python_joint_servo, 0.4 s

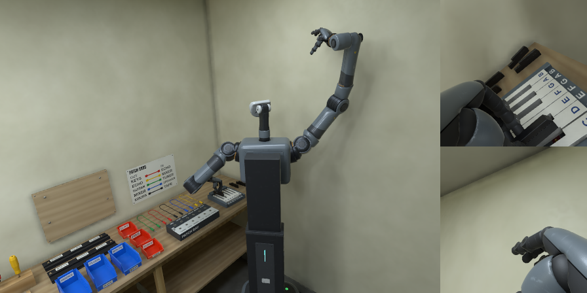R joints 155 76 -29 54 -104 102 -149, 186 -266 1942, 73 54 -42, 57 -14 81, 96, tips 17 -13 122, 29 106 123, 6 107 125, -18 107 121. L joints -45 44 15 129 71 -51 -39, 320 383 947, 5 -4 -100, -83 56 -6, 5, tips 17 -34 123, 24 -57 124, 6 -55 125, -13 -42 56. Torso joints 815. Base. Camera -1454 -131 1916, 92 24 -32, 23 -97 -8
right.servo_j([2.707, 1.329, -0.511, 0.945, -1.821, 1.784, -2.601])
right.gripper.move(0.096)
right.move_thumb(0.017, -0.013, 0.122)
right.move_index(0.029, 0.106, 0.123)
right.move_middle(0.006, 0.107, 0.125)
right.move_ring(-0.018, 0.107, 0.121)
left.servo_j([-0.791, 0.771, 0.264, 2.258, 1.244, -0.884, -0.683])
left.gripper.move(0.005)
left.move_thumb(0.017, -0.034, 0.123)
left.move_index(0.024, -0.057, 0.124)
left.move_middle(0.006, -0.055, 0.125)
left.move_ring(-0.013, -0.042, 0.056)
torso.move(0.815)
base.move(0.000, 0.000, 0.000)

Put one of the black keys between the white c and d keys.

left.servo_j([-0.784, 0.781, 0.260, 2.244, 1.264, -0.889, -0.712])
left.gripper.move(0.000)
left.move_thumb(0.019, -0.052, 0.117)
left.move_index(0.023, -0.048, 0.121)
left.move_middle(0.006, -0.046, 0.121)
